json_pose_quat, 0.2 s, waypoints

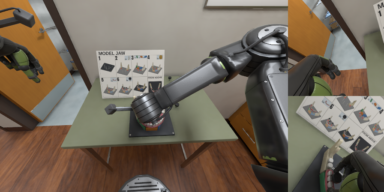R 376 5 957, 1 1 -100, 100 0 1, 19, tips 14 24 125, 16 74 126, 6 44 74, -10 40 66, -22 39 59. L 434 373 1155, 1 1 -100, -86 -50 -2, 40, tips 15 -19 125, 24 -74 126, 6 -74 125, -10 -40 66, -22 -39 59. Base. Head -3 44. Camera 104 2 1355, 72 -4 -70, -5 -100 0
{"right": {"position": [0.376, 0.005, 0.957], "rotation": [0.002, -0.707, -0.707, -0.008], "gripper": 0.019, "thumb": [0.014, 0.024, 0.125], "index": [0.016, 0.074, 0.126], "middle": [0.006, 0.044, 0.074], "ring": [-0.010, 0.040, 0.066], "little": [-0.022, 0.039, 0.059]}, "left": {"position": [0.434, 0.373, 1.155], "rotation": [0.006, -0.867, 0.499, -0.005], "gripper": 0.040, "thumb": [0.015, -0.019, 0.125], "index": [0.024, -0.074, 0.126], "middle": [0.006, -0.074, 0.125], "ring": [-0.010, -0.040, 0.066], "little": [-0.022, -0.039, 0.059]}, "base": [0.000, 0.000, 0.000], "head": [-0.046, 0.771]}

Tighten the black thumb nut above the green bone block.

{"right": {"position": [0.375, -0.021, 0.956], "rotation": [0.001, -0.710, -0.704, -0.002], "gripper": 0.016, "thumb": [0.015, 0.025, 0.124], "index": [0.015, 0.067, 0.125], "ring": [-0.010, 0.040, 0.065], "little": [-0.022, 0.039, 0.060]}, "left": {"position": [0.434, 0.370, 1.156], "rotation": [0.008, -0.867, 0.499, -0.004], "index": [0.024, -0.075, 0.126], "middle": [0.006, -0.075, 0.126], "ring": [-0.010, -0.041, 0.066], "little": [-0.022, -0.040, 0.059]}, "base": [0.000, 0.000, -0.001]}
